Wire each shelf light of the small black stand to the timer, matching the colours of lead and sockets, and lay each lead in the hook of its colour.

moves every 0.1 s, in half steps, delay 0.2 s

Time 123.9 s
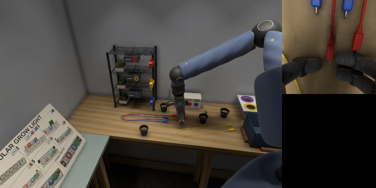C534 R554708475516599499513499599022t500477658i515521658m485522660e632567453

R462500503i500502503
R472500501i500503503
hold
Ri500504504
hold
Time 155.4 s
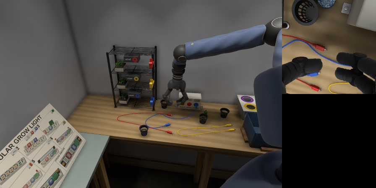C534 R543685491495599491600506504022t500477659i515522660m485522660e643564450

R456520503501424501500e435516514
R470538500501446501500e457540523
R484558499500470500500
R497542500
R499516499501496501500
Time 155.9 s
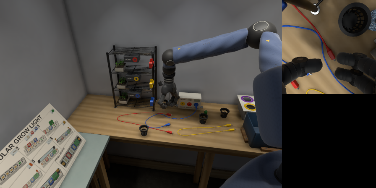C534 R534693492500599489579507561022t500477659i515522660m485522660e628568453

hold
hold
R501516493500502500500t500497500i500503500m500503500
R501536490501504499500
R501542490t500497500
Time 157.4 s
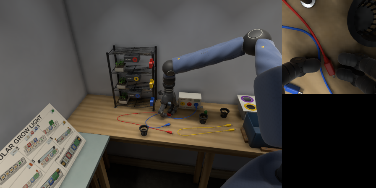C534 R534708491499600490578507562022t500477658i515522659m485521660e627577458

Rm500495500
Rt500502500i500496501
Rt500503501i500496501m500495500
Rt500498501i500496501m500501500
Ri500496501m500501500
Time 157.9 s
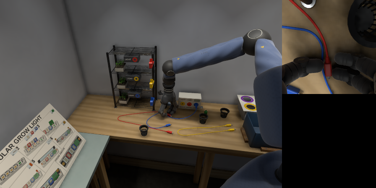C534 R534708491499600490578507562014t500480658i515517659m485515660e627577458

Ri500496501
Ri500496501
Ri500496501
Ri500496501
Ri500496501
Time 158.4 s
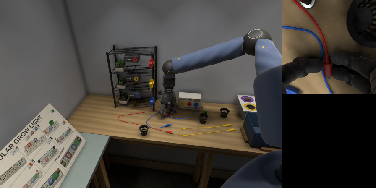C534 R534708491499600490578507562013t500479658i515511659m485516660e627577458

Ri500496501
Ri500496501
Ri500499501
Rt500506498i500497498m500495498
R498502496t500512495i500493495m500491495
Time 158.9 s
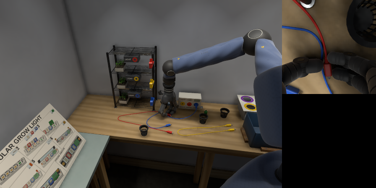C534 R534708491499600490578507562010t500479658i515506660m485516660e627577458

Rt500516492i500490493m500487493
R503490494t500515493i500489494m500488494
R507472490
R509454484
R512448481t500514493i500488493m500488494
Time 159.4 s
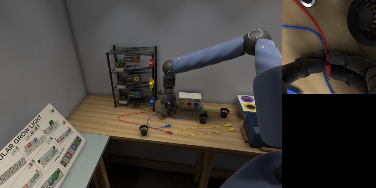C534 R535707491500599490578507562005t500482657i515506659m485514659e627577457

R513450480
R512452481
R509462484
R504480490
hold
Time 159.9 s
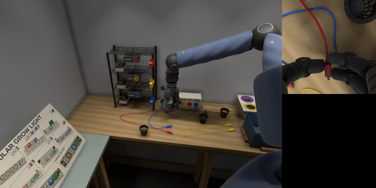C534 R538695486499600490578507562005t500483657i515506660m485514660e633570454

hold
hold
hold
hold
hold
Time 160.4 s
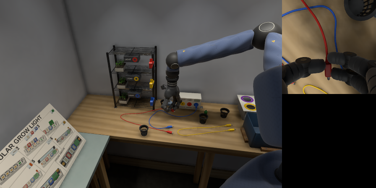C534 R538694486500599490578507562005t500483657i515506660m485514660e634569454

hold
hold
hold
hold
hold
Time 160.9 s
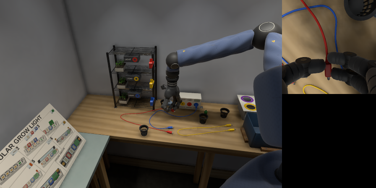C534 R538694486500599490578507562005t500483657i515506660m485514660e634569454

hold
hold
hold
hold
hold
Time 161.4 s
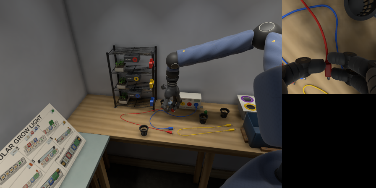C534 R538694486500599490578507562005t500483657i515506660m485514660e634569454

hold
hold
hold
hold
hold
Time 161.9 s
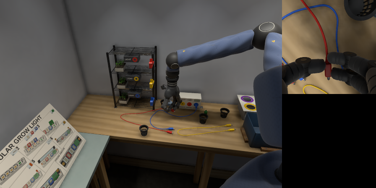C534 R538694486500599490578507562005t500483657i515506660m485514660e634569454

hold
R500482489500524503500e518500498
R500468476500548503500
R503464467500564506500
R501470466502570507500
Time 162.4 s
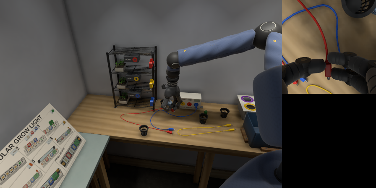C534 R538693485498599490584507553005t500483657i515506660m485514660e635569453

R503472467502574507500
R501472466500574506500
R500474465500574506500e546512494
R500474465500572506500e541508494
R503474467500572506500e535508494
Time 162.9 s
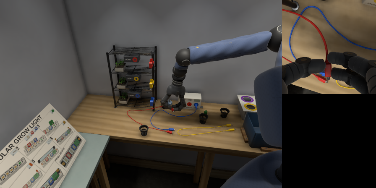C534 R539685477487599497599512493005t500483657i515506660m485514660e651572452

R505478472500574506500e530508495
R506482476500574506500e521504495
R508484477502574504500
R509488481503572503500
R511492485504572501500
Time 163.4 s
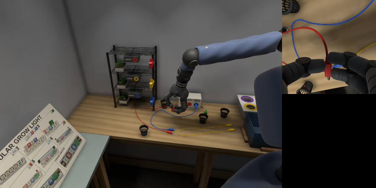C534 R540680470483598508573518434005t500483657i515506660m485514660e659573450

R514494491504574501500e481470491
R517496494504574501500e470450483
R518500495506574500500e466456487
R520504499504574498500e456452486
R523508508506572497500e452460491
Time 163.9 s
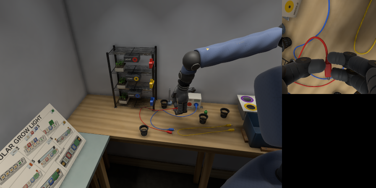C534 R544679468491597521516522404005t500483657i515506660m485514660e656567448

R525510512506574497500e446460491
R527514514506574497500e443466491
R528516517505574494500e446480499
R529518519505574494500e442484498
R531520520505574494500e440482497
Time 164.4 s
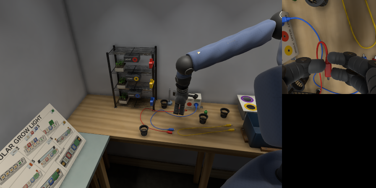C534 R552683472511596525449527418005t500483657i515506660m485514660e641555445

R531516523507574495500e451496503
R531516523507572495500e462512511
R532520521505574494500e455502505
R532520521505574494500e458504505
R531516523507572495500e472522515
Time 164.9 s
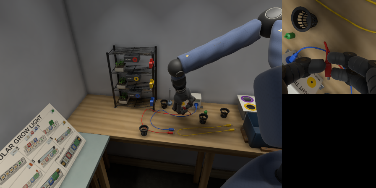C534 R560688477527595518413532462005t500483657i515506660m485514660e631553445

R529520524507568495500e479524516
R525532529504552496500e471516511
R518540530503530497500e472520512
R508526521501512499500
R502508507501504501500
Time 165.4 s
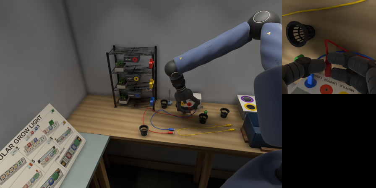C534 R568695484537593503408536515005t500483657i515506660m485514660e623555447

hold
hold
hold
R499498499
hold
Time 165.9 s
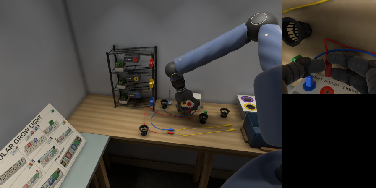C534 R569698486537593502408536519005t500483657i515506660m485514660e622557448

hold
hold
R502500515500508500500t500517491i500485492m500485493
R504502534500518500500t500520488i500482489m500482490
R506504541500520500500t500521487
R504502537501518501500t500522486i500481488m500481489
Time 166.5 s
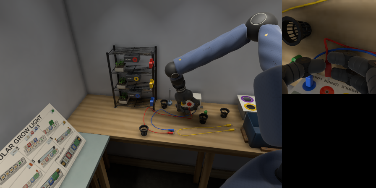C534 R569698487537593501409536520005t500483658i515506660m485514660e622558449

R502500527
R504498517
R503496514
R502494515500500500500e489504500
R504494520
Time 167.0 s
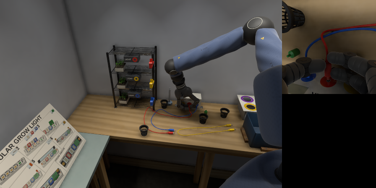C534 R570699496536593497412535531004t500483658i515506660m485513660e621562451

R505494524
R505494524
hold
hold
hold
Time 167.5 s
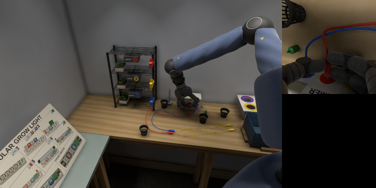C534 R570699497536593499411535528004t500483658i515506660m485513660e620562451

hold
hold
hold
R500496508500506500500
R499496499500502500500i500481488m500482489
R500498497499502501500t500516490i500489492m500488492
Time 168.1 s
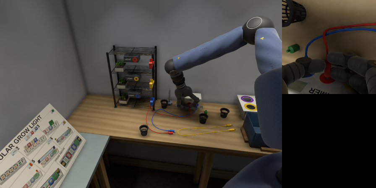C534 R571699497536593499410535527004t500483658i515506660m485513660e620562451

Rt500504497i500504497m500500497
Rt500495500i500514500m500508500
R499496499t500493501i500516500m500509500
Rt500493502m500508501
Rt500496501i500506501m500507501
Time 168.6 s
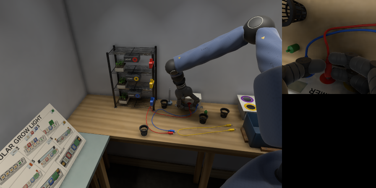C534 R571699497536593500410535526011t500481657i515513659m485516659e621561450

Rt500499500i500501500
Rt500501500m500504501
hold
hold
R500498497496490499500
R501498496490480499500
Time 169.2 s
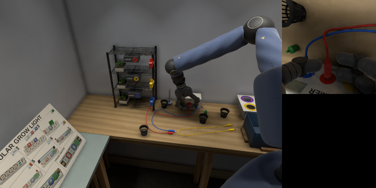C534 R571699497536593499410535527023t500477659i515522660m485523660e621561450

R503498494493482499500m500501500
Rm500498500
Rm500497500
hold
Rt500504500i500496501m500496500
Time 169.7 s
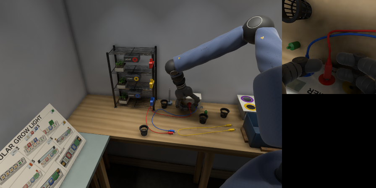C534 R571699497537593499408536516023t500477659i515522660m485524661e621561450

Rm500494500
Rt500504500i500495500
Rt500503500i500494500m500494500
Rt500503500i500494500m500494500
Rt500503500i500495500m500494500
